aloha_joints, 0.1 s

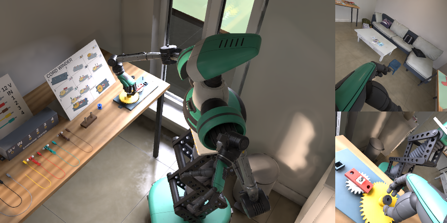R joints 21 60 -24 61 82 -107 -156, 310 -512 70, 3 2 -100, -78 63 -1, 28, tips 15 25 124, 23 68 125, 6 68 125, -10 40 66, -21 39 59. L joints -27 54 102 144 66 -115 107, 222 502 569, 85 -1 -53, 8 -98 15, 96, tips 15 12 123, 21 -106 124, 4 -106 125, -13 -107 122, -28 -104 102. Torso joints 341. Base. Camera 497 1119 1613, -18 -67 -72, -98 18 8
[-0.470, 0.937, 1.786, 2.513, 1.154, -2.003, 1.876, 1.00, 0.015, 0.012, 0.123, 0.021, -0.106, 0.124, 0.004, -0.106, 0.125, -0.013, -0.107, 0.122, -0.028, -0.104, 0.102, 0.371, 1.045, -0.425, 1.071, 1.433, -1.872, -2.715, 0.30, 0.015, 0.025, 0.124, 0.023, 0.068, 0.125, 0.006, 0.068, 0.125, -0.010, 0.040, 0.066, -0.021, 0.039, 0.059, 0.341, 0.000, 0.000, 0.000]

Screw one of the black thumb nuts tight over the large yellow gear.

[-0.470, 0.937, 1.786, 2.513, 1.154, -2.003, 1.876, 1.00, 0.015, 0.012, 0.123, 0.021, -0.106, 0.124, 0.004, -0.106, 0.125, -0.013, -0.107, 0.122, -0.028, -0.104, 0.102, 0.389, 1.031, -0.451, 1.057, 1.398, -1.873, -2.758, 0.30, 0.015, 0.025, 0.124, 0.023, 0.068, 0.125, 0.006, 0.068, 0.125, -0.010, 0.040, 0.066, -0.021, 0.039, 0.059, 0.341, 0.000, 0.000, 0.000]
